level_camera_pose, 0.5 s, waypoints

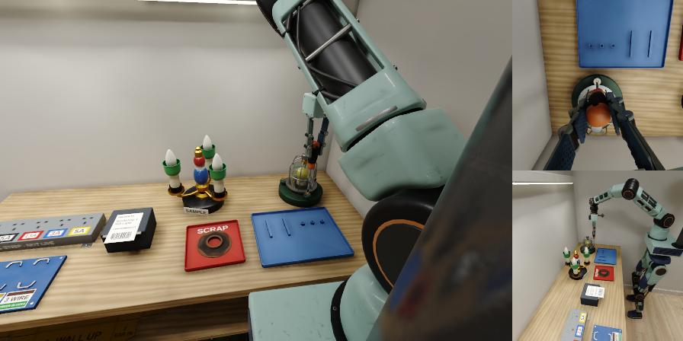R 200 345 723, 0 100 0, -91 0 -42, 31. Base. Camera 580, 1 51 86, 100 -2 0
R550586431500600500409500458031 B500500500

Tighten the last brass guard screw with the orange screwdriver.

R551586431501600501500501400000
